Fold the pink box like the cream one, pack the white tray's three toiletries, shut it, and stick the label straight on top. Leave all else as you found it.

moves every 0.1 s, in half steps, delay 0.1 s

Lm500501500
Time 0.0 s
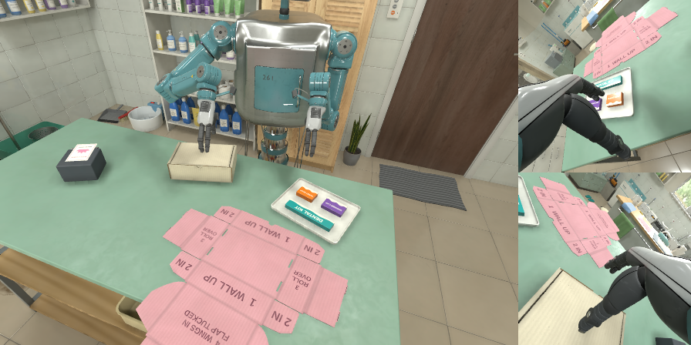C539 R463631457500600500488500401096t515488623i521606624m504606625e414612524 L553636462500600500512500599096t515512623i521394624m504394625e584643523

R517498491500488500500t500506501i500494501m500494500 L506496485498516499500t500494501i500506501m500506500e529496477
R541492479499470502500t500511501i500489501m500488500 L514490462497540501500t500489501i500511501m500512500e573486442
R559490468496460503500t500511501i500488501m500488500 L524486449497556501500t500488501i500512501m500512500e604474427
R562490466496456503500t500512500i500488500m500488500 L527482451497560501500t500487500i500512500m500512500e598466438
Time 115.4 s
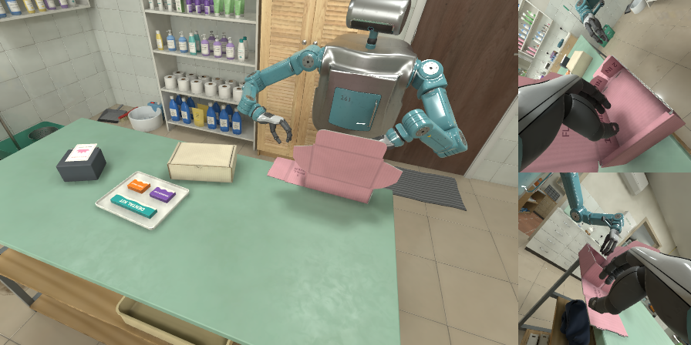C539 R534655498544582464564443449039t515520625i521574625m504574625e504630595 L599647444495599490594501466030t515476624i521431625m504431625e681631462

hold
hold
L499500502500500500500
hold
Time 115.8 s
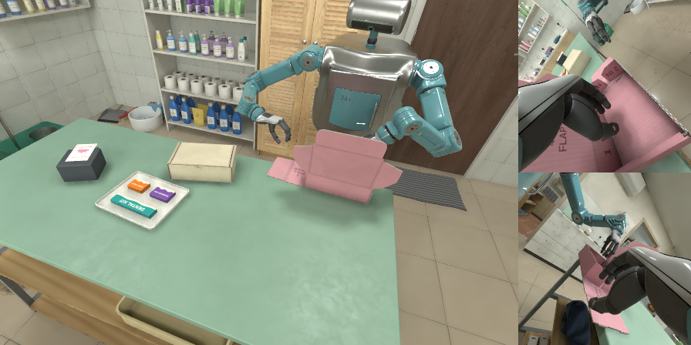C539 R534655499545582464564443448039t515520625i521574625m504574625e504630596 L596647446497600492595500467030t515476624i521431625m504431625e677631462

L500500500
R499500502
hold
hold
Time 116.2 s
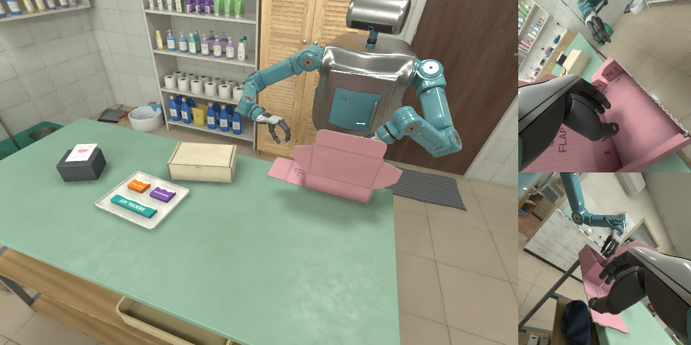C539 R533655499545582464564443448039t515520625i521574625m504574625e504630596 L595647446497600492595500467030t515476624i521431625m504431625e677631462

hold
R489546503491494491500 L499510497t500505500i500494500m500495500
R481590505486490481500e540568477 L497520496t500511500i500489500m500489500
R486610501487490482500e543568464 L497534496t500516500i500484500m500484500
R491610495491494488500e536558456 L499548497500502500500t500518500i500483500m500483500
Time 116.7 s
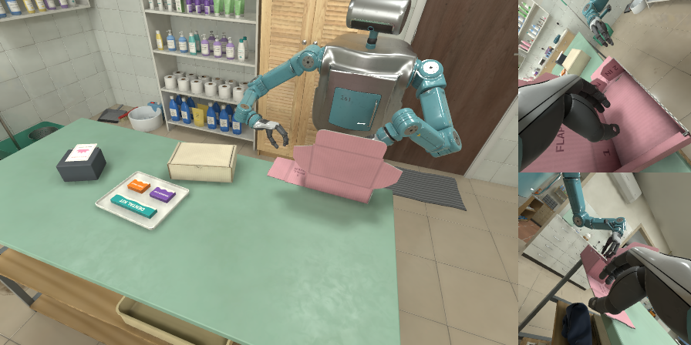C539 R531664500552576461561435454039t515520625i521574625m504574625e508637594 L595649446497600492595500467039t515480624i521426625m504426625e677632462

R499612481e534552443 L500574500t500513500i500487500m500487500
R501608469e531542432 L500590500
R498566462e516524438 L502572501
R491524463501500503500 L502544501
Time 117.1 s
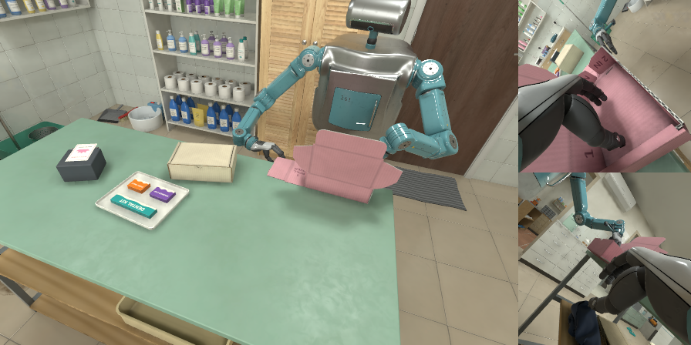C539 R531688496558571460558430459039t515520625i521574625m504574625e516649582 L595663446497600492594500467074t515497624i521408625m504408625e679637466

R486504463 L501524503
R486500463 L501514503
R493500476 L502514501
R496500491
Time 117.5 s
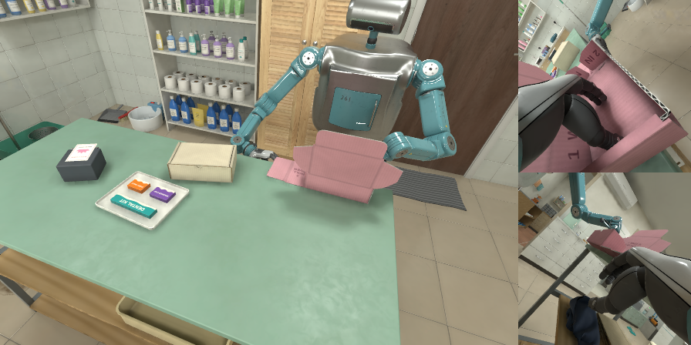C539 R529691488557572460559430459039t515520625i521574625m504574625e517650572 L595669446496600491594501467075t514499624i521409625m504408625e680640468

hold
Lt501500500
hold
Li501498500
R497480501 Lt501500501
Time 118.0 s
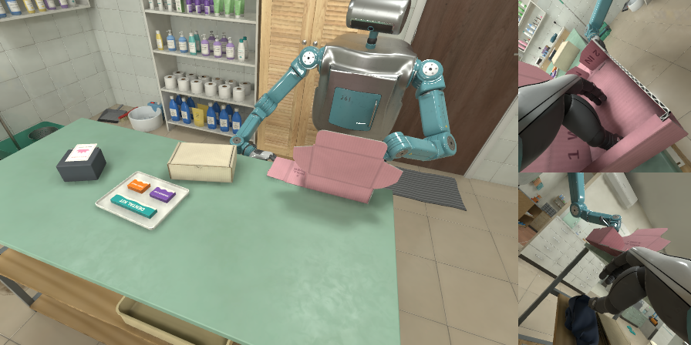C539 R529691487557572460559430459039t515520625i521574625m504574625e517650571 L595669446496600492594501467075t514499624i521409625m504408625e680640468

R493442501
R493416501 Lt501500501
R501412498502500501500
R511416492503500502500m500501501e473472524 Li500497500
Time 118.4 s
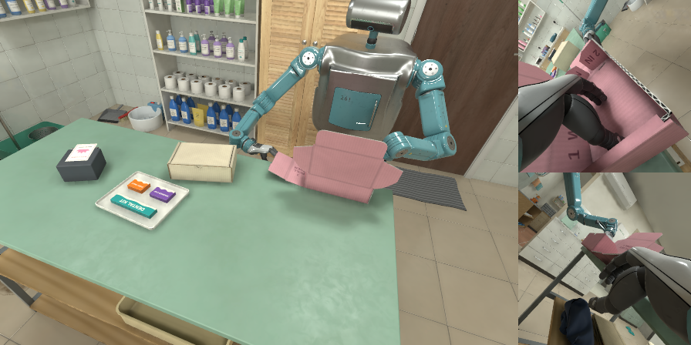C539 R527680487556572460559431459039t515520625i521574625m504574625e514647575 L595669446496600491594500467075t515499625i521409625m504408625e680639468

R519420486503500504500e474472513
R523428479e480480498 Lt501501500i500499500m500501500
R523442474500498500500 Lt501495500i500504500m500503500
R523456471499496497500 Lt501488500i500508500m500505500
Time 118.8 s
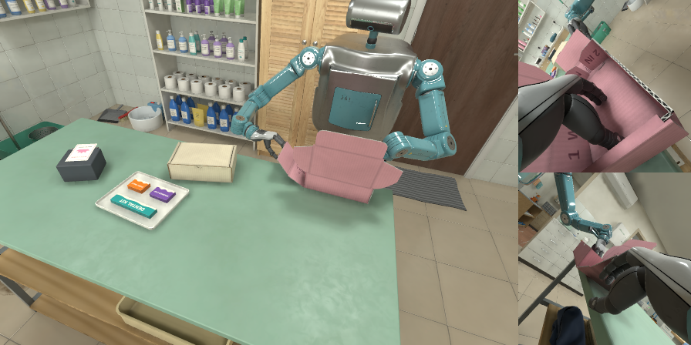C539 R530665485555574461561433457039t515519625i521574625m504574626e509642578 L595669446496600491594500467075t515498625i521409625m504408625e680639468

R519464469497494496500 Lt501484500i500510501m500505500
R519470465497492496500 Lt501487500i500508501m500502500
R517472457497490496500 Lt501493500i500504500m500499500
R517474448497488494500 Lt501498500i500501500m500498500
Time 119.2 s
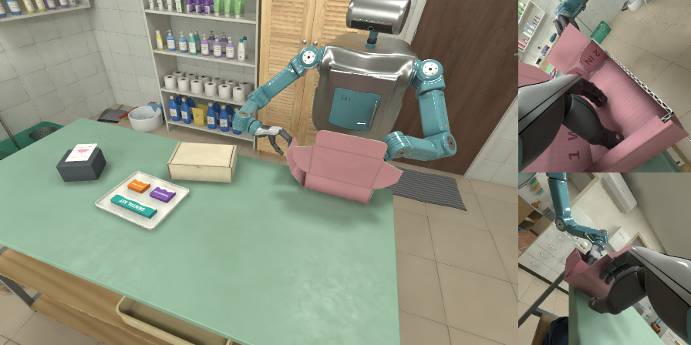C539 R535655479557573462561432460040t515519625i521574625m504574626e508641571 L595669446497600491594500467067t514494625i521411626m504413625e680639468

R517476441496486491500 Lt501502500m500497500
R524480436492486486500 Lt501503500i500499500
R533482432489486478500m500501499 Lt501504500i500498500m500498500
R539484442488488477500 Lt501504500
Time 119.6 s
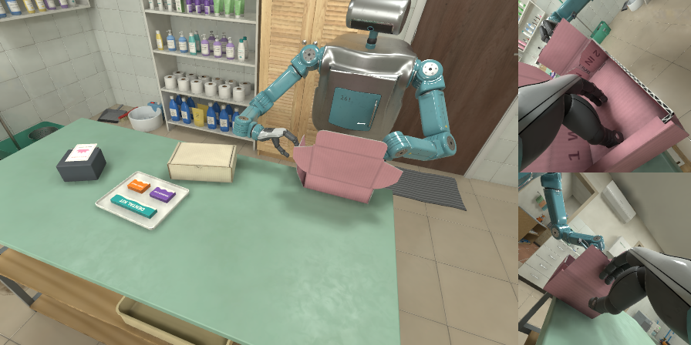C539 R540649467566567466560426470039t515519625i521574625m504574626e511641554 L595669446497600491594500466065t514491625i521412625m504410625e680640468

R539488462492492482500 Lt501505500
R529494482495496488500 Li500497500m500499500
R514498492i500502501
Rm500500501
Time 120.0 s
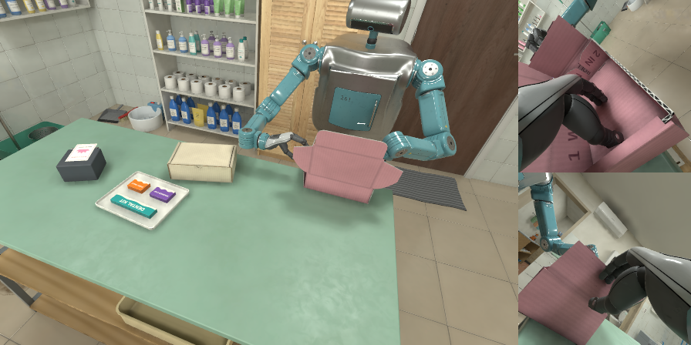C539 R548646458577555467550416479039t515519625i521573625m504575625e518643542 L595669446497600491594500466066t514492625i521412625m504409625e680640468

Lt501506500
Ri499502500
Rm500499500
hold
R499502497
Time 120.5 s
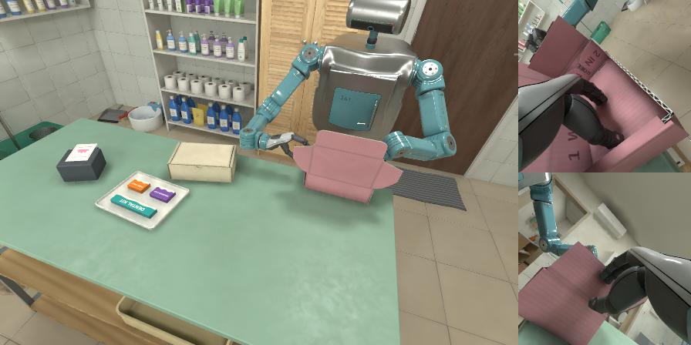C539 R549645458577554467550416479040t515519625i521575626m504574626e519643542 L595669446496600491594500466069t515495625i521412625m504408625e680640468

hold
R499502497
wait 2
R510504490i501500500
R519508483499498497500
R523514483
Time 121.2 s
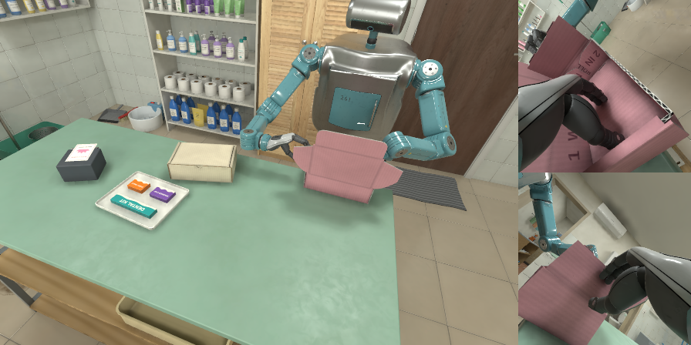C539 R550646457578554467550416479040t515519625i521575626m504574626e519643541 L595669446496600491594501466070t515495625i521412625m504408625e680640468

R524518486
R521520487
R519522486503500506500
R517518486510500524500i499498500e485486498
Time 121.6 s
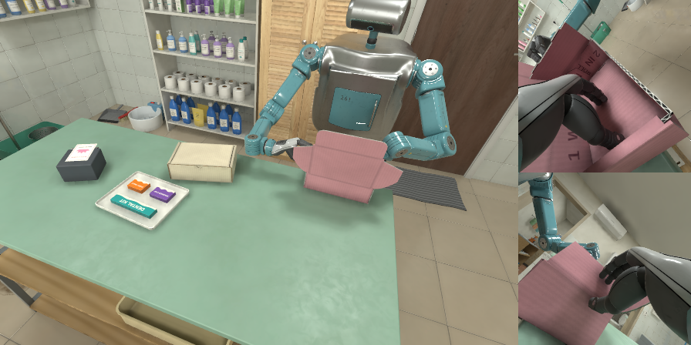C539 R555649454578553468549415480041t515519625i522576626m504574625e523644538 L595669446496600491594501466070t515495625i521412625m504408625e680640468

R516514488518502542500e470474501
R515512490521502548500e469468499
R517514491521500548500
R516518493522500551500
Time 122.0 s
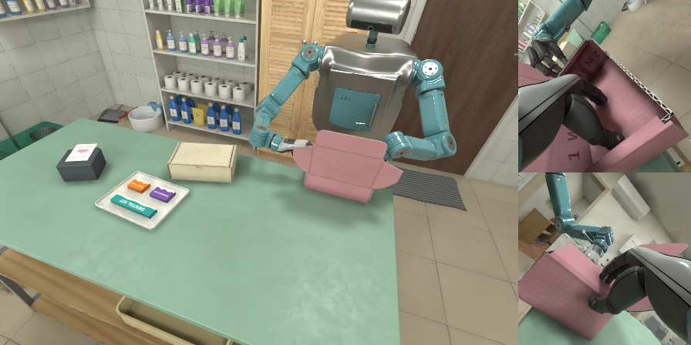C539 R557652452559577475571436471040t515519625i521574626m504575625e518639538 L595669446496600491594501466070t515495625i520412625m504408625e680639468

R516520493521500548500
R510528494513500530500
R504534497504500509500t500501499
R500526500
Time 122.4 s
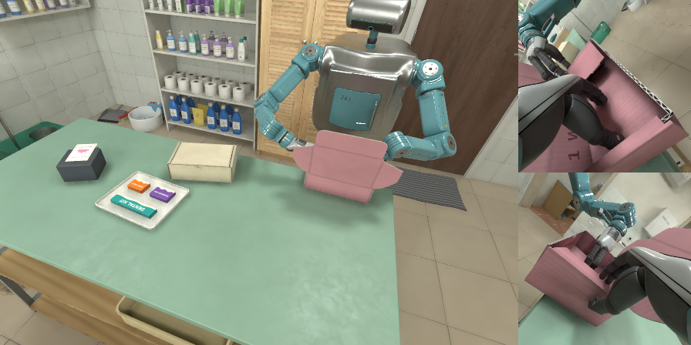C539 R559657452535592485585462465041t515518625i521574626m504574625e515632534 L595669446496600491594500466070t515495625i520412625m504408625e680639468

R498514499
hold
Rm500499500
R501506498
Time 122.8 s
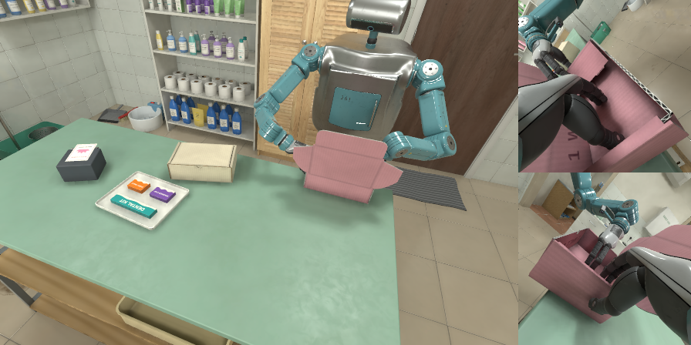C539 R558659452536592485585461465041t515519624i521574626m504575625e516634534 L595669446496600491594500466070t515495625i520412625m504408625e680639468

R501516498504500505500i501500500
R499526497505500512500t500502501
R500524496505500516500
R501518494503500520500
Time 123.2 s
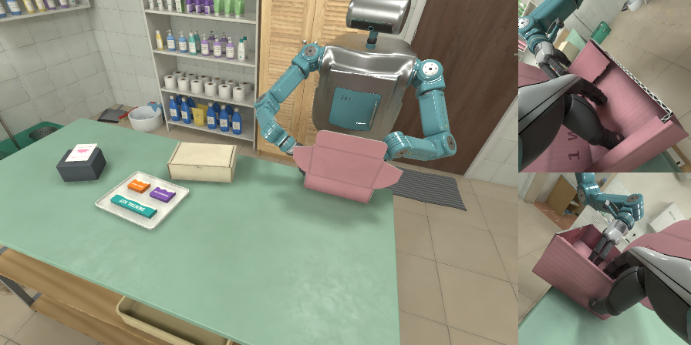C539 R558662452532594486587465464041t515519624i522575626m504575625e516633533 L595669446496600491594501466070t515495625i520412625m504408625e680639468

R502512492497502526500t499501500
R503510490492502530500
R504508489490502535500m500498500
R503506486488502534500i499498499
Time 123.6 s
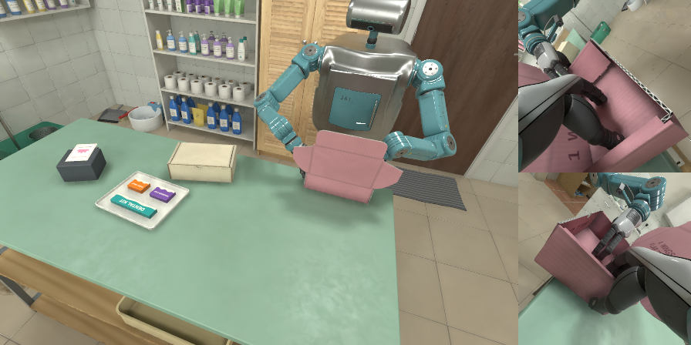C539 R558665450511598484592484464041t515519625i522575626m504575625e516631532 L595669446496600491594501466070t515495625i520412625m504408625e680639468

R501504489492502523500
R501502494
hold
Rt500502499
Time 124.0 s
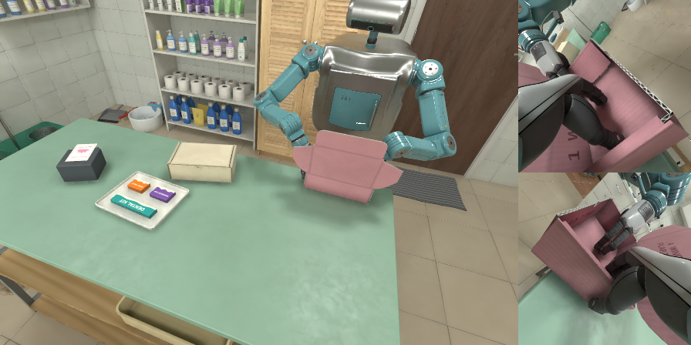C539 R558665449497598479593495463040t515518625i521574625m504573625e515630531 L595669446496600491594500466070t515495625i520412625m504408625e680639468

R497502498t500509498i500497500m500497499
R491502500499498497500t502525494i500487498m500492498
R483504502497498496500t503538487i499477494m500487496
R485502503497498494500t504539484i499476492m500487495
